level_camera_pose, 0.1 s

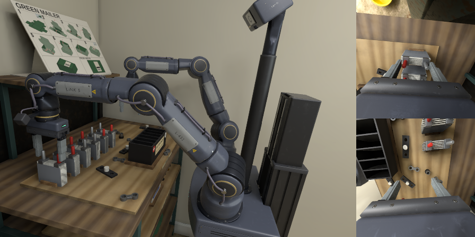R -208 274 976, 0 100 0, -97 0 22, 84. L -376 335 592, 0 100 0, -98 0 22, 75. Base. Camera 449, 3 29 96, 100 -10 0
R448568494500600500403500522084 L406584398500600500402500522075 B500500500

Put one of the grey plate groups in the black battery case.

L406584398500600500402500522056
